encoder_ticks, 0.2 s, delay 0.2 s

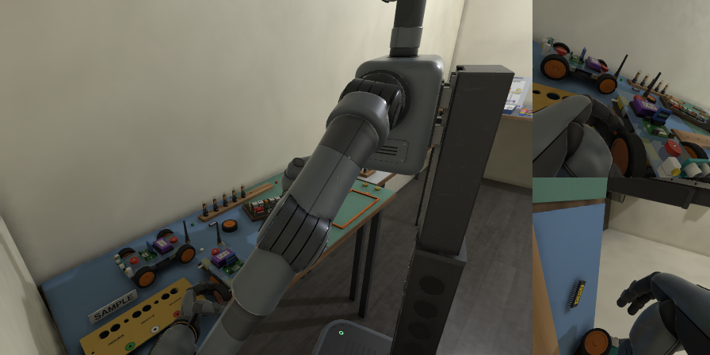R joints 14 28 -56 107 91 -57 -150, 308 134 76, 24 87 -43, -97 25 -2, 74, tips 17 1 124, 28 92 125, 6 92 124, -13 40 67. L joints 8 65 -67 52 4 75 106, 361 392 40, -24 -87 -42, -96 27 1, 52, tips 14 -10 123, 26 -78 125, 6 -78 124, -14 -43 56. Torso joints 789. Base. Camera -37 802 632, 46 -78 -42, -87 -49 -4
2209,2361,1415,3260,3085,1398,342,74,17,1,124,28,92,125,6,92,124,-13,40,67,2140,2790,1284,2638,2092,2901,3250,52,14,-10,123,26,-78,125,6,-78,124,-14,-43,56,789,0,0,2048

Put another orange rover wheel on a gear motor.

2209,2362,1415,3260,3085,1398,341,75,17,1,124,28,91,125,6,92,124,-13,40,67,2134,2810,1291,2673,2083,2871,3243,37,16,-35,120,25,-66,123,6,-67,122,-14,-43,56,789,0,0,2048
